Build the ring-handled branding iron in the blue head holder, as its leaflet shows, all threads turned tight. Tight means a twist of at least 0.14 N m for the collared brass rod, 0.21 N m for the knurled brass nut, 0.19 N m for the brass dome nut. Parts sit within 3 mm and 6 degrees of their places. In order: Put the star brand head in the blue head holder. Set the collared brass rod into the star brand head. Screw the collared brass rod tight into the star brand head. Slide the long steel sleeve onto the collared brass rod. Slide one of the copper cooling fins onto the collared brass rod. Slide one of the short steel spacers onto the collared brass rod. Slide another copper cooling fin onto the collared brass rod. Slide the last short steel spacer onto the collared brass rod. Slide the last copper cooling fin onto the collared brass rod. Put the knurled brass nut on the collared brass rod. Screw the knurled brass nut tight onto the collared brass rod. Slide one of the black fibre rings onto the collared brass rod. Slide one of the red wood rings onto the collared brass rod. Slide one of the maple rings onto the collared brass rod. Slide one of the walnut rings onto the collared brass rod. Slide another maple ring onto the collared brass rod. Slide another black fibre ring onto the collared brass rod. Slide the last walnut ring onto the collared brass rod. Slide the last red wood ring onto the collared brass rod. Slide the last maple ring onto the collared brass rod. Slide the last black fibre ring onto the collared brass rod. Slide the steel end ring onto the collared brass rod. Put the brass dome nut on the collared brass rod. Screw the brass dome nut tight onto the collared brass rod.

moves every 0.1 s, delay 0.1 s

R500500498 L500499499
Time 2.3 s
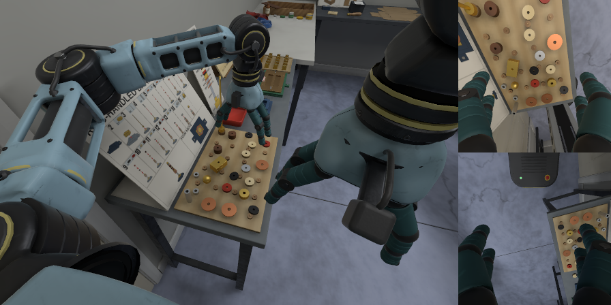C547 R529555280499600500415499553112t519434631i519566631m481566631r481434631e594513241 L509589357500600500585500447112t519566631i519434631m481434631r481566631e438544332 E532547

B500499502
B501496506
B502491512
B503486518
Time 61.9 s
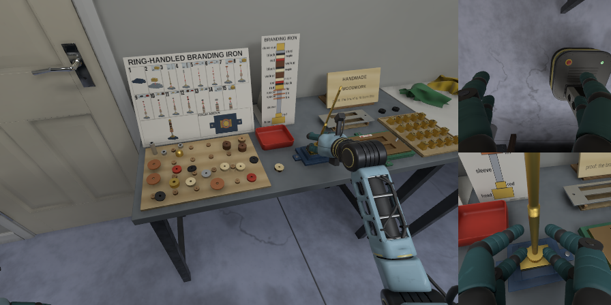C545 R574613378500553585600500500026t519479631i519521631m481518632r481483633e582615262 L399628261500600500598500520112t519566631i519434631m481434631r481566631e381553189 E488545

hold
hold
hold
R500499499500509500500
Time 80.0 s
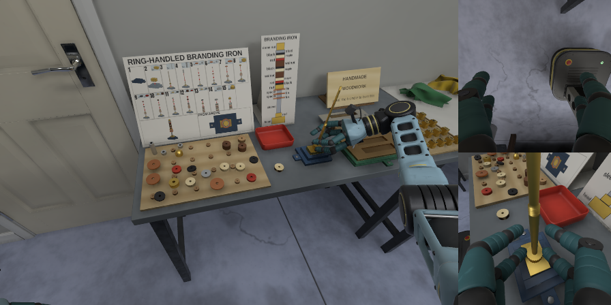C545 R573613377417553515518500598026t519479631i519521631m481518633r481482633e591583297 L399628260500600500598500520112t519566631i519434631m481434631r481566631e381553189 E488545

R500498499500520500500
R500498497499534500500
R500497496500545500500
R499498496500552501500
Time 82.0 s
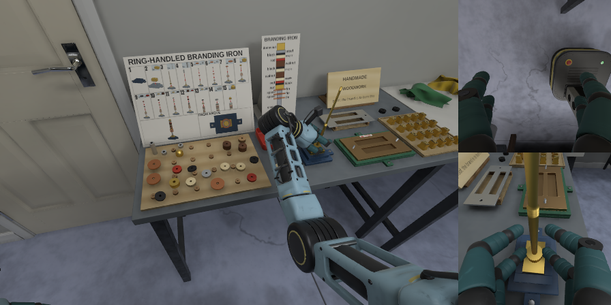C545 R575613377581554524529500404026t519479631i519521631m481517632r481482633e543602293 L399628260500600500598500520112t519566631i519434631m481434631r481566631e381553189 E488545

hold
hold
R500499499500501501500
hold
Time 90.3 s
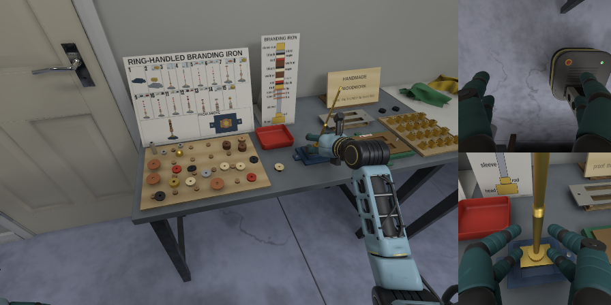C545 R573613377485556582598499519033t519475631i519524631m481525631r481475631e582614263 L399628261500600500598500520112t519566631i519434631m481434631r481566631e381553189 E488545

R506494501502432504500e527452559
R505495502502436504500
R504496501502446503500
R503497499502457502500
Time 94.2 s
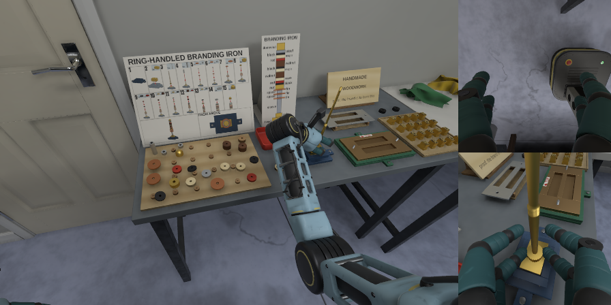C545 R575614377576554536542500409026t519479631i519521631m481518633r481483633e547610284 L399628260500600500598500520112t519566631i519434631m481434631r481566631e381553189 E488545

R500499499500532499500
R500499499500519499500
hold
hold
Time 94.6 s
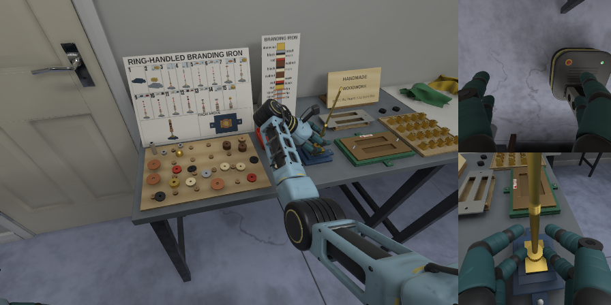C545 R575614376585553507508500400026t519479631i519521631m481518633r481483633e542596297 L399628260500600500598500520112t519566631i519434631m481434631r481566631e381553188 E488545

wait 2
Rm500493498r500507498
R500499499500499500500m500498499r500502499
R500498499500498500500t500499500i500501500m500501500r500499500
R500498499500496500500t500496500i500504500m500503500r500497500
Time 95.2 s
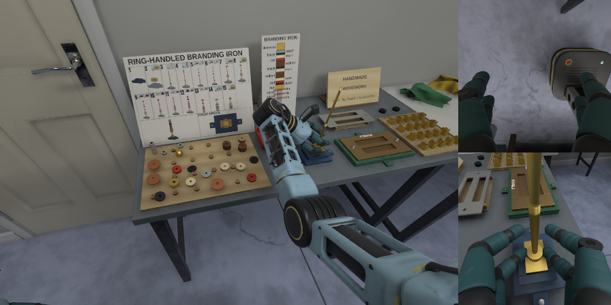C545 R575614376585553506507500400026t519479631i519521631m481518633r481483633e541595298 L399628260500600500598500520112t519566631i519434631m481434631r481566631e381553188 E488545

R500497498501486501500t500494500i500506500m500505500r500495500e498520482
R500497498500473501500t500498500i500503500m500508499r500491499
R502497497500456501500m500505499r500494499
R502497496500443500500r500497499e527552437
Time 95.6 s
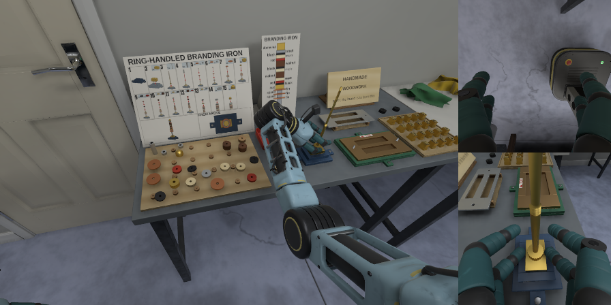C545 R575613376582554518521500402035t519474631i519525631m481523633r481477633e541601293 L399628260500600500598500520112t519566631i519434631m481434631r481566631e381553188 E488545

R503497496501434499500m500500499r500500499e543547434
R504497496502430499500m500499499r500501499e560535439
R504497497503428499500e575519449
R502497498503428499500e589502461
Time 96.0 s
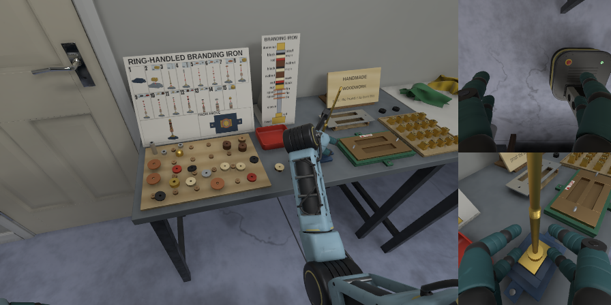C545 R575613377550555566580500439033t519476631i519525631m481525631r481474632e553616273 L399628260500600500598500520112t519566631i519434631m481434631r481566631e381553189 E488545

R502496498502427500500
R502496498501427501500
R504495499501427502500e574460516
R506494500502428503500e550455539
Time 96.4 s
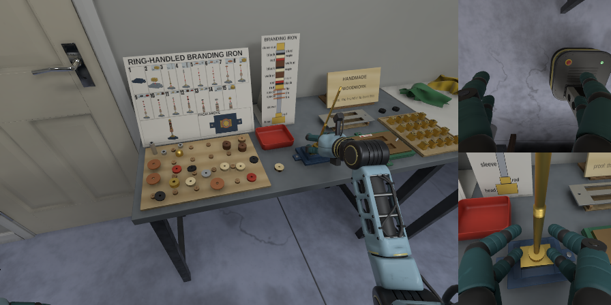C545 R573614378485556582598499519033t519476631i519525631m481525631r481475631e583614263 L399628261500600500598500520112t519566631i519434631m481434631r481566631e381553189 E488545

R506494501502432504500e527452559
R505495501502436504500
R503496501502446503500
R503497499502457502500
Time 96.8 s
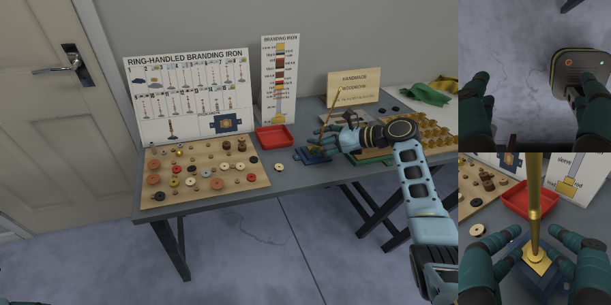C545 R572614377430555545555501584033t519476631i519525631m481525631r481475631e595599279 L399628261500600500598500520112t519566631i519434631m481434631r481566631e381553189 E488545

R502497498501473501500
hold
hold
hold
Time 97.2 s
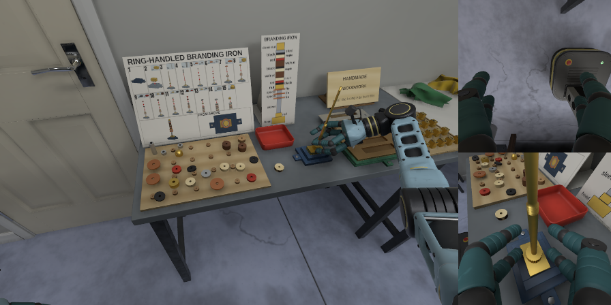C545 R573614377416552517520500598033t519476631i519525631m481525631r481475631e592584296 L399628260500600500598500520112t519566631i519434631m481434631r481566631e381553188 E488545

R500500499
R500500499500500500500
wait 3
Rt500503500i500496500m500494501r500507501
Rm500492500r500508500
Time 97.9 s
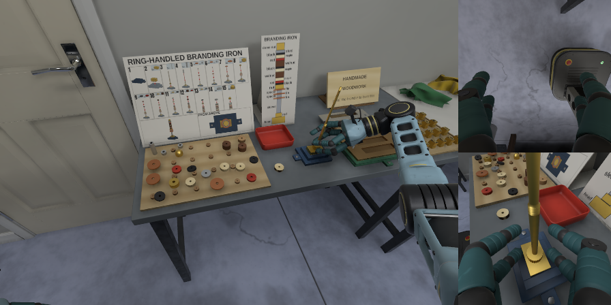C545 R573614377416553515518500598033t519476631i519525631m481525631r481475631e591583297 L399628260500600500598500520112t519566631i519434631m481434631r481566631e381553189 E488545

Rm500492500r500508500
Rm500491499r500509499
Rm500491499r500510499
Rm500490498r500510498
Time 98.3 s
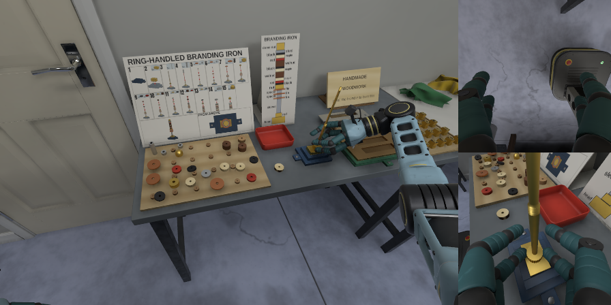C545 R573614377416553515518500598026t519479631i519521631m481518632r481482632e591583297 L399628260500600500598500520112t519566631i519434631m481434631r481566631e381553189 E488545

hold
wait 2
R500499499500510500500
R500498499500520500500
R500498498500534500500
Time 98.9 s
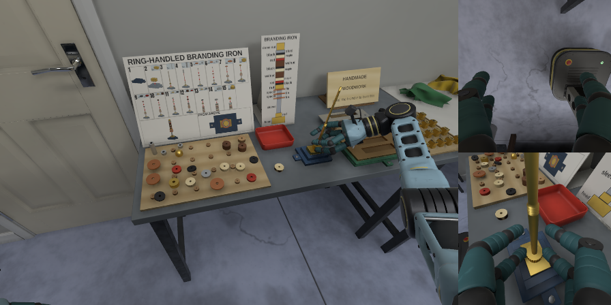C545 R573614377417553517520500598026t519479631i519521631m481517632r481482633e592585296 L399628260500600500598500520112t519566631i519434631m481434631r481566631e381553189 E488545

R499497497500544500500
R499497496500552501500e507545430
R498498496501555501500e498539436
R498498496501556501500e486534448
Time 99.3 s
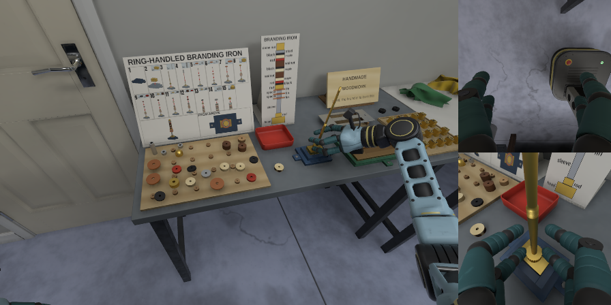C545 R573614377439555556568500574026t519479631i519521631m481517632r481482633e597600276 L399628261500600500598500520112t519566631i519434631m481434631r481566631e381553189 E488545

R497497497502556501500e472533463
R497497497502556501500
R498497499502557501500
R498497499502557501500
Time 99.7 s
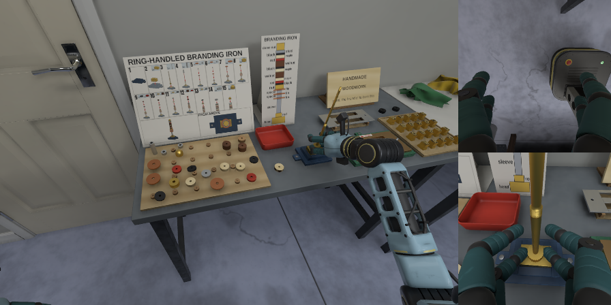C545 R573613377485555582598499518026t519479631i519521631m481519633r481483632e589611262 L399628261500600500598500520112t519566631i519434631m481434631r481566631e381553189 E488545

R498497499502558501500
R498497499502558500500
R498496500501558499500e431493538
R497496500501558499500e441481547
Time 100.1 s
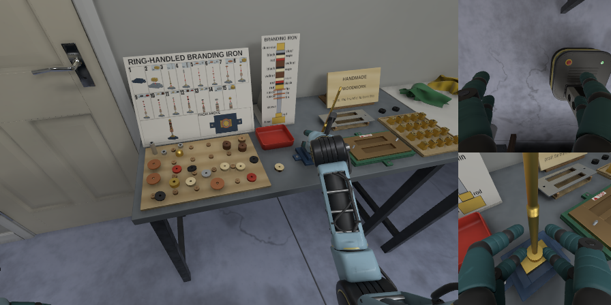C545 R575614377538554575589501454026t519479631i519521631m481518633r481482633e565618267 L399628261500600500598500520112t519566631i519434631m481434631r481566631e381553189 E488545

R497496500501557499500e451470553
R497497501501555499500e459460557
R498498501500552499500
R499498500500543499500
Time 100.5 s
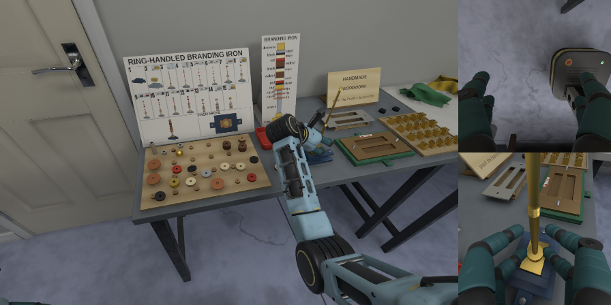C545 R575614377573554542549500413026t519479631i519521631m481518633r481483633e548610284 L399628260500600500598500520112t519566631i519434631m481434631r481566631e381553189 E488545

R500499500500532499500
R500499499500519500500
hold
hold
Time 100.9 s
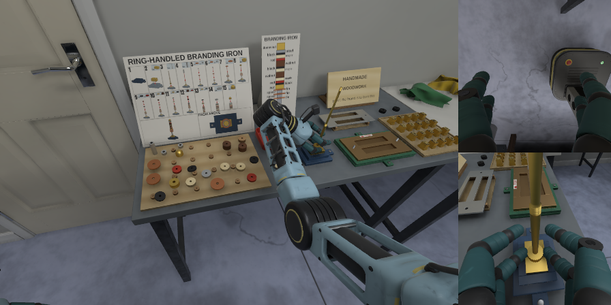C545 R575614376584553508509500400026t519479631i519521631m481519633r481483632e542596298 L399628260500600500598500520112t519566631i519434631m481434631r481566631e381553188 E488545

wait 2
Rm500492498r500507498
R500499499501499500500m500497499r500502499
Rt500499500i500501500m500501500r500499500
R500498499500496500500t500496500i500504500m500503500r500497500
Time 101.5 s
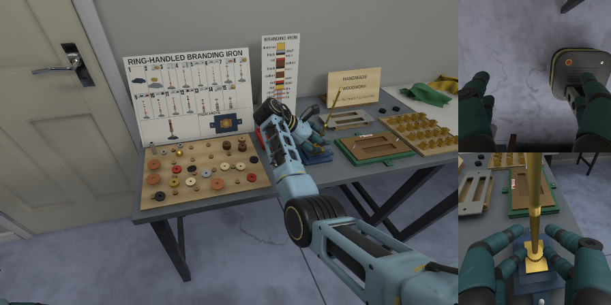C545 R575614376584553506507500400026t519479631i519521631m481519633r481482633e542595298 L399628260500600500598500520112t519566631i519434631m481434631r481566631e381553188 E488545

R500497499500486500500t500494500i500506500m500505500r500495500e499519483
R500497498500473500500t500498500i500503500
R501497497500456500500m500507499r500493499
R502497496500443500500m500503499r500496499
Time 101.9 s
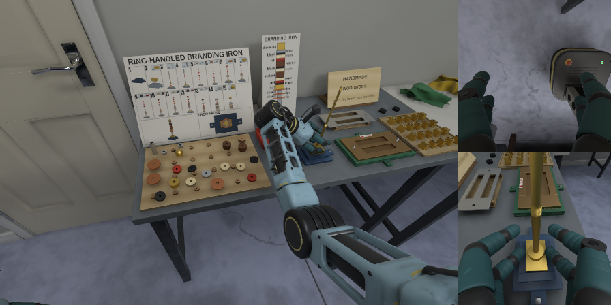C545 R575613377582554518521500402035t519474631i519525631m481523633r481478633e542601293 L399628260500600500598500520112t519566631i519434631m481434631r481566631e381553188 E488545

R504497496501434500500m500501499r500498499e543546434
R504497496502430499500m500499499r500500499e560534439
R504497497502428499500r500501499e577519449
R502496498503428499500m500499499e590502461
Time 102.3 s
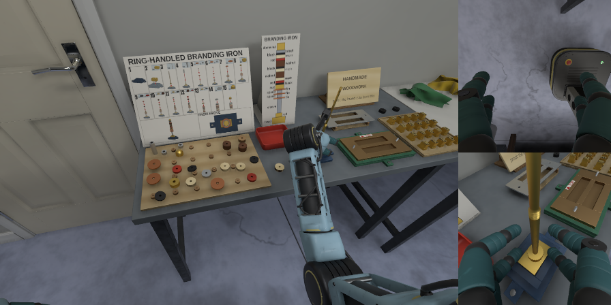C545 R575613377550555566580500439034t519475631i519525631m481526632r481474632e553616273 L399628260500600500598500520112t519566631i519434631m481434631r481566631e381553189 E488545

R502496498502427500500e596484476
R502496498502427501500
R504495498501427502500
R506494499502429503500
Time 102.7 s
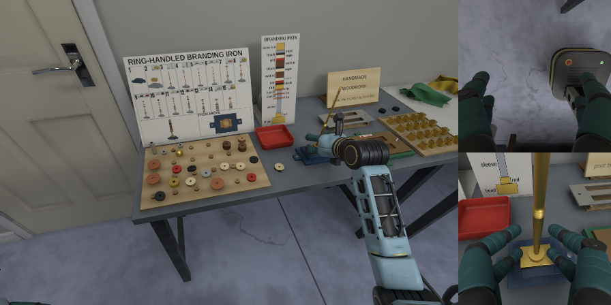C545 R573614378485556582598499519034t519475631i519525631m481525631r481475631e583614263 L399628261500600500598500520112t519566631i519434631m481434631r481566631e381553189 E488545

R506493501502432504500
R505494502502436504500
R504496501502445503500
R503497499502457502500
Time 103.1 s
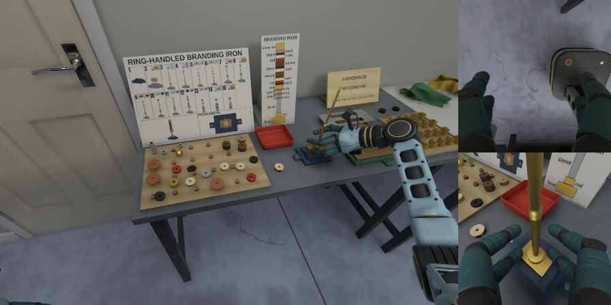C545 R572614378430555545555501584034t519475631i519525631m481525631r481475631e596598279 L399628261500600500598500520112t519566631i519434631m481434631r481566631e381553189 E488545

R502497497501473501500
hold
R500499498
hold
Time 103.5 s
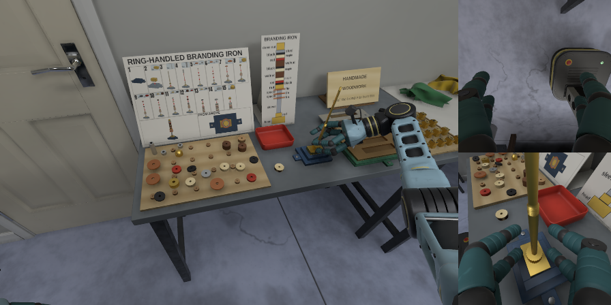C545 R573613376416552516518500598034t519475631i519525631m481525631r481475631e592584296 L399628260500600500598500520112t519566631i519434631m481434631r481566631e381553188 E488545

hold
hold
hold
Rt500503500i500496500m500495500r500505500
Rm500492501r500507501
